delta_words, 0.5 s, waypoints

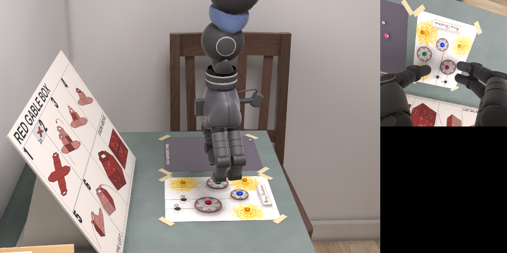R 63 550 992, 0 100 0, 23 0 -97, 53, tips 0 -39 166, 15 36 164, -15 36 164. Base. Camera 1426, 0 42 91, 100 -1 0

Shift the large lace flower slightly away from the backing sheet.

R left 21 down 48 near 22 open 1t500501496i500501500m500501501 B500500500
